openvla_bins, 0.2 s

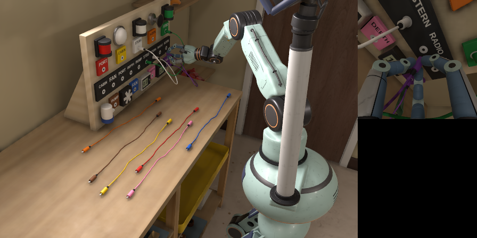R -45 -324 1752, -88 -6 46, 29 -85 44, 10, tips 0 -12 143, 14 8 145, -9 8 143. Base. Camera 877, 4 -83 -56

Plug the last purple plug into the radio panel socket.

128 128 128 128 128 128 21 128 127 129 129 128 129 127 128 129 128 128 128
